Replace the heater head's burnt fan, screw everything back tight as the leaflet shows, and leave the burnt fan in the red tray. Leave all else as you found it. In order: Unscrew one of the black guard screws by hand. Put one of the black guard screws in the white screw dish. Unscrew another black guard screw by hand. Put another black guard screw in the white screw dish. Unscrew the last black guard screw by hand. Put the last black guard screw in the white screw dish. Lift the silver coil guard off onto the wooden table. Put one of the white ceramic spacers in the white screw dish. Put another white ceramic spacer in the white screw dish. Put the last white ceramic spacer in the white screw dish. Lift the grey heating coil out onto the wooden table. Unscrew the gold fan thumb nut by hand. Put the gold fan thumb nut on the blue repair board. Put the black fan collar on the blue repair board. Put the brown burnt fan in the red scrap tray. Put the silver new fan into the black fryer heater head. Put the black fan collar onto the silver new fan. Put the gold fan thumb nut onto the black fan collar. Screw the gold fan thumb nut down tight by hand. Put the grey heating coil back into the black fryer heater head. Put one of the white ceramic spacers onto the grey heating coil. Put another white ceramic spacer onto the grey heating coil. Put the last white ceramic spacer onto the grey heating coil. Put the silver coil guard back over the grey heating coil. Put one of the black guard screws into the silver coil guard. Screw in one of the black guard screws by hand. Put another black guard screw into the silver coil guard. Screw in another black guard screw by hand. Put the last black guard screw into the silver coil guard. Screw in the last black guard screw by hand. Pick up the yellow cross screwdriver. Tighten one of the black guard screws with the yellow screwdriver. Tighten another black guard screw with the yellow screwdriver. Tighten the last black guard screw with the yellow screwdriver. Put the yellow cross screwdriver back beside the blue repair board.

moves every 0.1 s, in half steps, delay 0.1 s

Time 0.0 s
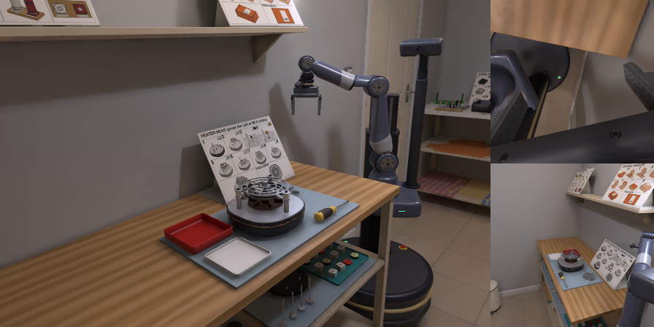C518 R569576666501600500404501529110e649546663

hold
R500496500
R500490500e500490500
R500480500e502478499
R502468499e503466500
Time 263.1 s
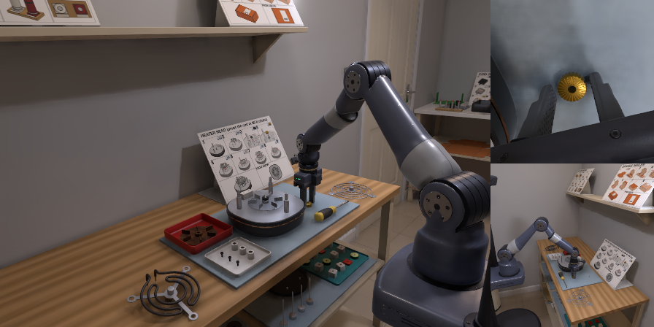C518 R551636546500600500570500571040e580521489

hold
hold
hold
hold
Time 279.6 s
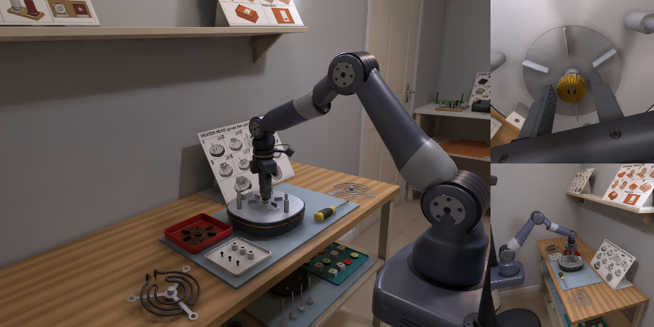C518 R512615521500600500538500408039e566514471

R502498499500382500500
R502498499502382499500
R502498499502382499500
R502498499500382500500
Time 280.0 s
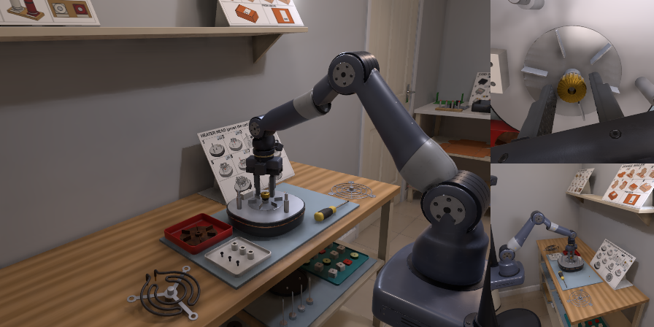C518 R512615521501600500596500473039e566514470

R502498499500384500500
R503498500500382500500
R503500500502382499500
R502500499502382499500
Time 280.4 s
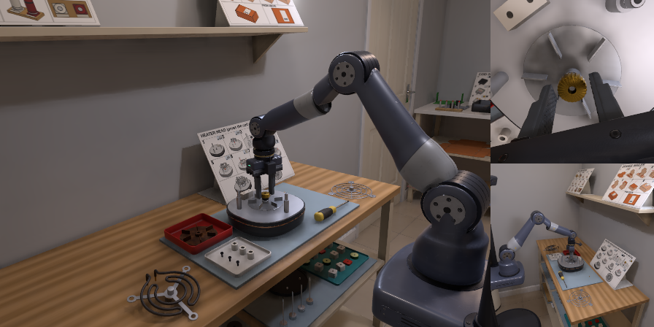C518 R512614521500600500581500559039e566514470

R502498499500384500500
R502498499500384500500
R502498499502382499500
R502498499502382499500
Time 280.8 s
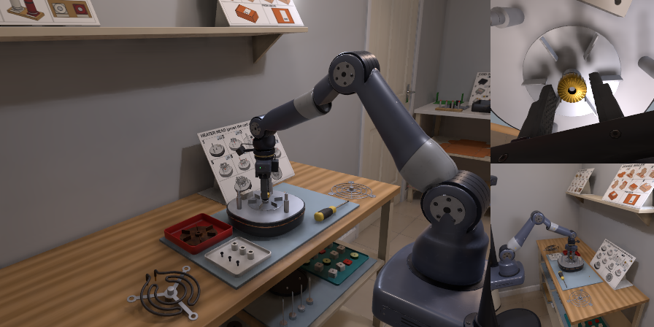C518 R512615521499600500505500600039e566514470

R502498499502382499500
R503498500502384499500
R502498499500384500500
R502498499500382500500
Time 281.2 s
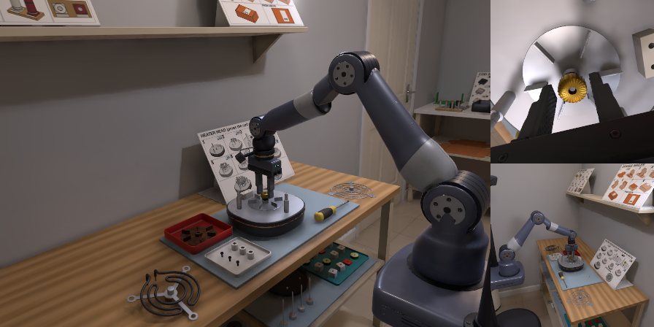C518 R512614521500600500425500566039e566514470

R503498500502382499500
R504498499502380499500
R502498499502382499500
R502498499500390500461
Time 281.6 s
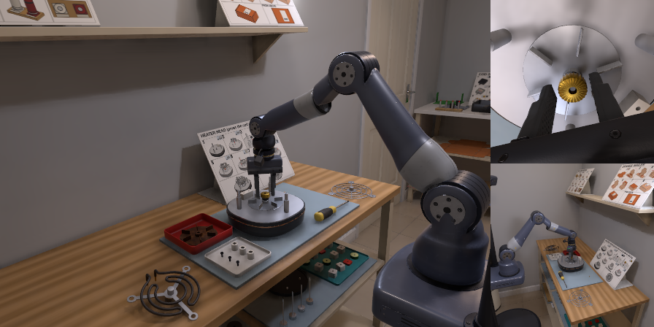C518 R512614521500600500401500483039e566514470

R502498499500432500500
R503498500500476500500
hold
hold
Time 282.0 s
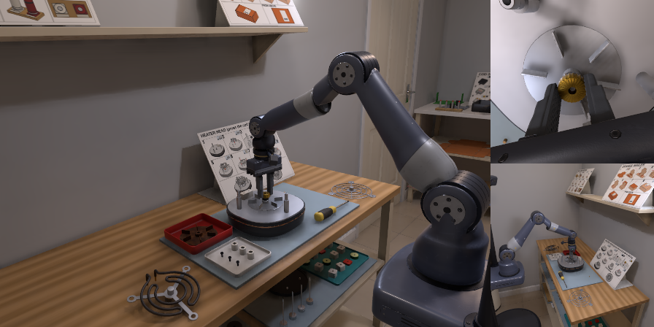C518 R512614521500600500417500444028e566514471

hold
R502498499500550500500
R502498499500600500500
R502498499500616500500
R502498499500618503500
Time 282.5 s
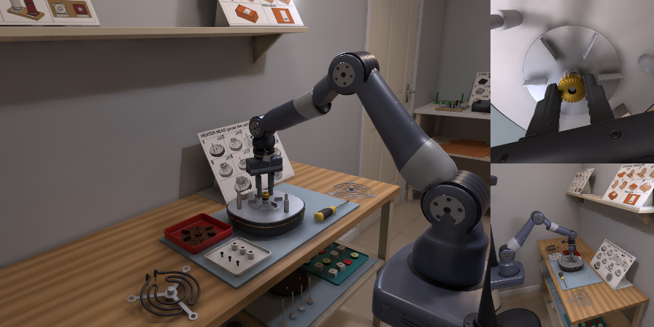C518 R512614521500600500402500478028e566514471

R502498499500618503500
R503498500498618501500
R503498500498618501500
R503498500500618500500
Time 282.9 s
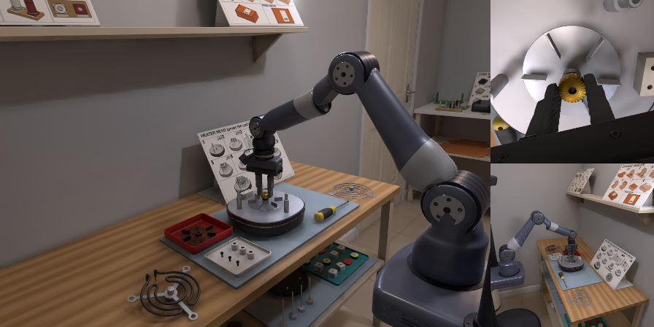C518 R512614521500600500422500562028e566514471

R503498500500618500500
R503498498501618502500
R503498498501618502500
R503500498498618501500
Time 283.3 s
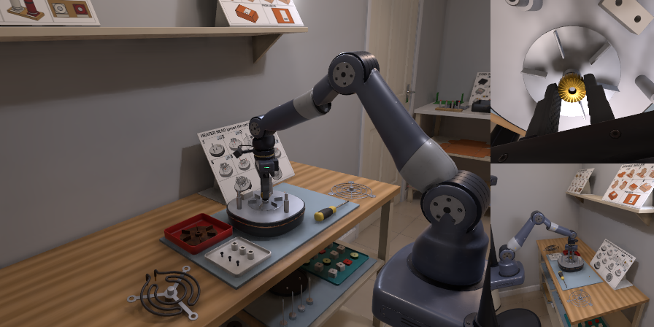C518 R512614521500600500500500600028e566514470

R503500498498618501500
R503500498498618501500
R503498498498618501500
R503498498498618501500
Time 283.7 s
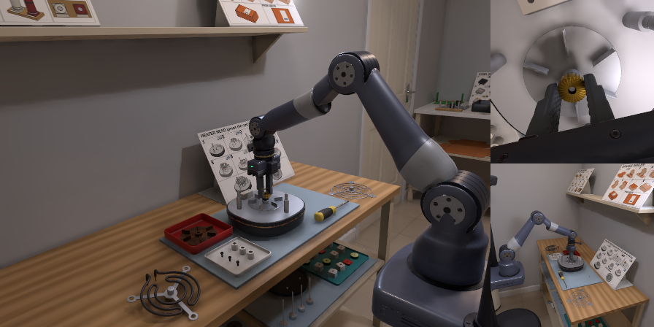C518 R512614521500600501578500563028e566514470

R503498498498618501500
R503498498500616503500
R503498498500618503500
R502498499498618501500
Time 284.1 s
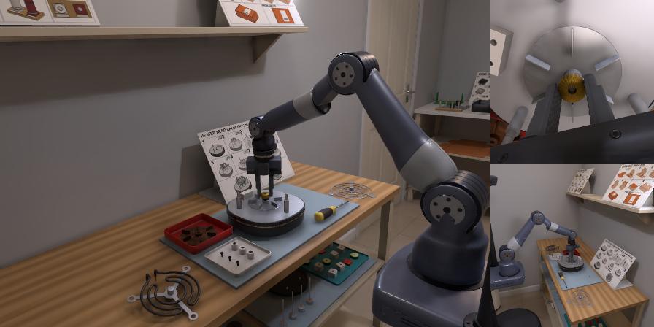C518 R512615521501600501598500478028e566514470

R502498499498618501500
R502498499500618503500
R502498499500616503500
R502498499500618503500
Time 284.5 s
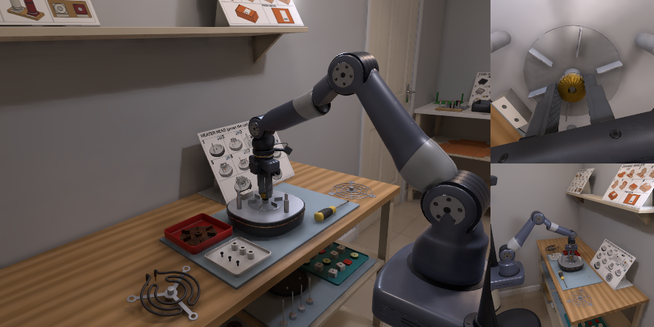C518 R512615521501600500544499410028e565514471

R502498499501616502500
R502498499500610500500
R502498499500568500500
R502498499500522500500
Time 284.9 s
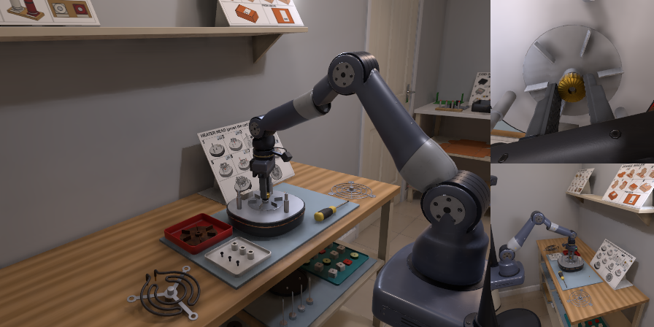C518 R512615521500600500459500409028e566514471

hold
hold
R502498499500500500511
hold
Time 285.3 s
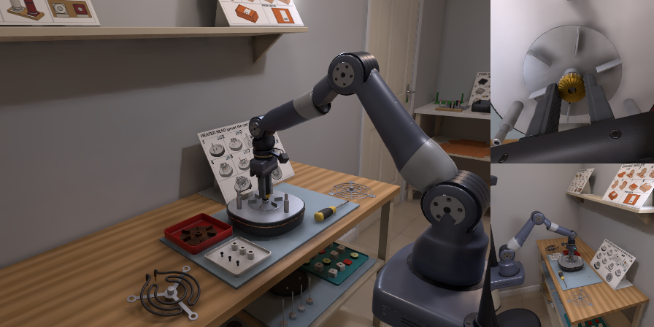C518 R512615521500600500450500413028e565514471

hold
hold
R504500499500474500500
R504500499500426500500
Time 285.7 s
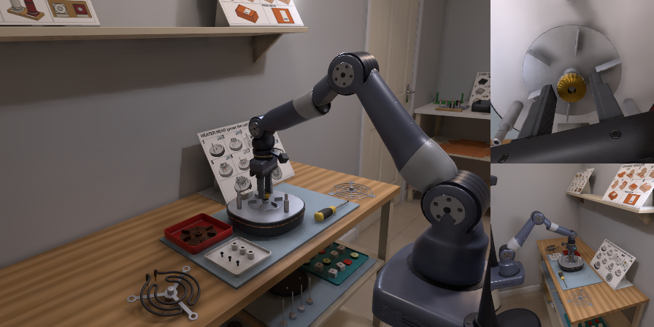C518 R512615521501600500452500412039e565514471

R502498499500394500500
R502498499500384500500
R502498499500382500500
R502498499500382500500
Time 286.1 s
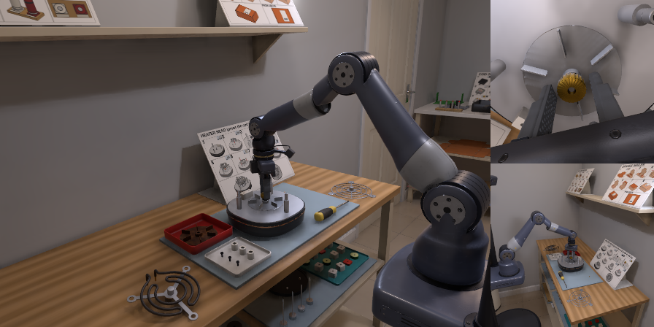C518 R512615521500600500528499404039e565514471

R502498499502382499500
R502498499502382499500
R503498500500382500500
R503498500500382500500
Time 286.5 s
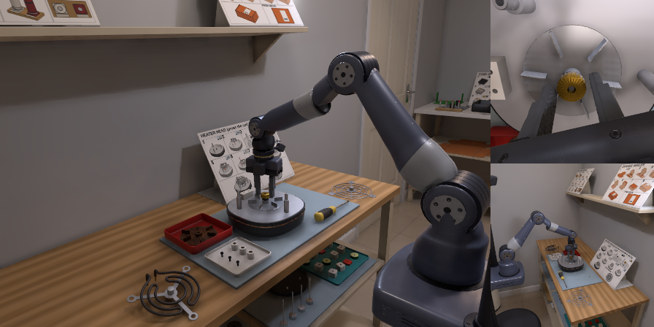C518 R512615521501600500593500463039e565514470

R503498500500384500500
R502500499502382499500
R502500499502382499500
R502498499500382500500
